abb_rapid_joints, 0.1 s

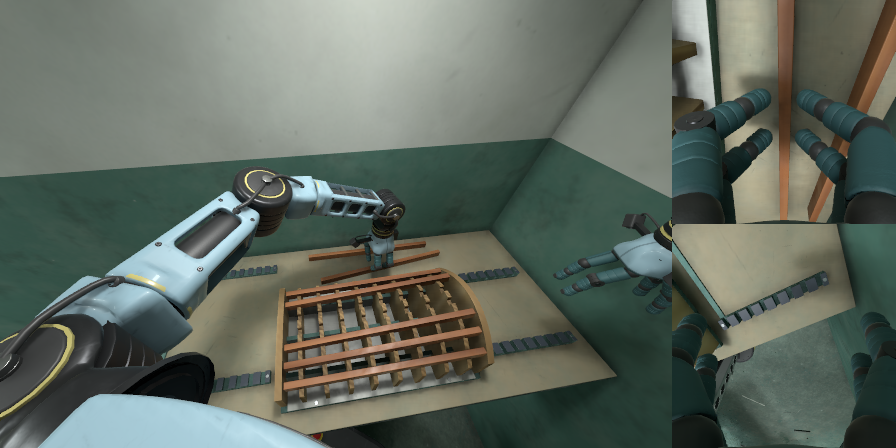R joints 109 54 -111 79 102 -88 105, 529 -361 229, 0 0 -100, 14 -99 0, 112, tips 19 -66 131, 19 66 131, -19 66 131, -19 -66 131. L joints 87 13 -115 60 -78 67 85, 553 80 51, 0 0 -100, 77 64 0, 18, tips 18 17 131, 19 -18 131, -19 -18 131, -19 17 131. Torso joints 757. Base. Camera 116 19 623, 65 30 -70, 41 -91 -1
T_ROB_R: MoveAbsJ [109.4,53.7,-111.0,79.1,101.8,-87.9,104.9], vmax, fine, tool0;
T_ROB_R: g_MoveTo 111.7;
T_ROB_R: Set_thumb [18.6,-65.9,130.9];
T_ROB_R: Set_index [18.6,65.6,131.1];
T_ROB_R: Set_middle [-18.6,66.0,130.9];
T_ROB_R: Set_ring [-18.6,-66.1,131.2];
T_ROB_L: MoveAbsJ [87.3,13.0,-114.7,59.9,-78.3,66.6,84.7], vmax, fine, tool0;
T_ROB_L: g_MoveTo 18.3;
T_ROB_L: Set_thumb [18.4,17.0,130.6];
T_ROB_L: Set_index [18.6,-17.5,131.3];
T_ROB_L: Set_middle [-18.6,-17.5,131.1];
T_ROB_L: Set_ring [-18.6,17.5,131.1];
Set_torso [757.3];
Set_base [0.0,0.0,0.0];

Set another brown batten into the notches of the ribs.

T_ROB_R: Set_thumb [18.6,-66.1,130.9];
T_ROB_R: Set_index [18.6,66.0,130.9];
T_ROB_R: Set_middle [-18.6,65.7,130.8];
T_ROB_R: Set_ring [-18.6,-65.8,130.6];
T_ROB_L: MoveAbsJ [86.8,12.2,-114.6,58.3,-78.1,66.7,83.9], vmax, fine, tool0;
T_ROB_L: g_MoveTo 18.4;
T_ROB_L: Set_thumb [18.4,17.0,130.5];
T_ROB_L: Set_index [18.6,-17.6,131.3];
T_ROB_L: Set_middle [-18.6,-17.6,131.0];
T_ROB_L: Set_ring [-18.6,17.6,131.1];
